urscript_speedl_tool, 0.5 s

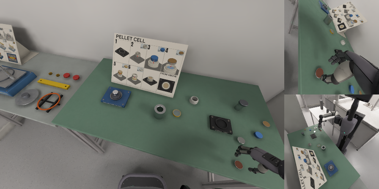R 401 528 81, -1 100 0, -37 -1 93, 43, tips 13 12 105, 20 67 106, 5 68 106, -9 34 55. Base. Camera 585, 0 79 62, 100 0 0

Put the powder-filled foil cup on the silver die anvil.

speedl(in_tool([0.000, -0.003, 0.021, 0.00, 0.00, 0.01]), a=5)
rq_move(118)
set_thumb([0.000, 0.000, 0.000])
set_index([0.000, 0.000, 0.000])
set_middle([0.000, 0.000, 0.000])
set_ring([0.000, 0.000, 0.000])
set_base([0.000, 0.000, 0.000])
